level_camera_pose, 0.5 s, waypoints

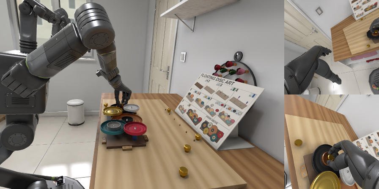R -100 300 827, -1 100 0, 59 1 81, 18, tips 15 31 124, 24 64 125, 6 64 125, -10 42 56, -22 42 51. L -413 24 1061, 0 100 0, -89 0 -46, 96, tips 15 12 123, 21 -106 124, 4 -106 125, -13 -107 122, -28 -104 102. Base. Camera 372, 2 27 96, 100 -7 0
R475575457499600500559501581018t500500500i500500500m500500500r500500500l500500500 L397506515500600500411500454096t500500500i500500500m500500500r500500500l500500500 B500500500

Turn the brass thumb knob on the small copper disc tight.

R475575457500600500600500490003t504520493i499491498m501491497r499500501l501499501
